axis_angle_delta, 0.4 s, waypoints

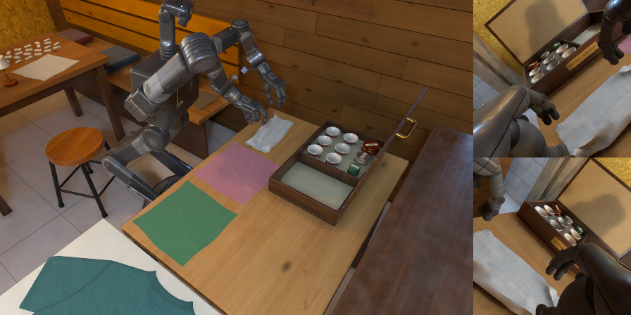R 411 50 94, 24 5 -97, 97 2 24, 44, tips 15 18 124, 24 76 125, 6 77 126, -10 40 66, -21 39 60. L 443 217 97, 21 -14 -97, -89 38 -25, 35, tips 15 -22 125, 24 -72 126, 7 -72 125, -10 -40 66, -21 -39 60. Base. Camera 780 -1019 899, -30 68 -67, 92 38 -2

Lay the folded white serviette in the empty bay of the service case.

right position: 1.7 1.4 -0.2; rotation: -0.15 0.12 0.98 25.0; gripper: 4.5; thumb: 0.0 -0.1 0.0; index: 0.0 0.1 0.0; middle: 0.0 0.1 0.0; ring: 0.0 0.0 -0.1; little: 0.0 0.0 0.0
left position: 0.0 1.5 0.9; rotation: 0.46 0.49 -0.74 4.4; thumb: 0.0 0.0 0.0; index: 0.0 0.1 0.0; middle: 0.0 0.0 0.1; ring: 0.0 0.0 0.0; little: 0.0 0.0 0.0
base: 0.0 0.0 0.0
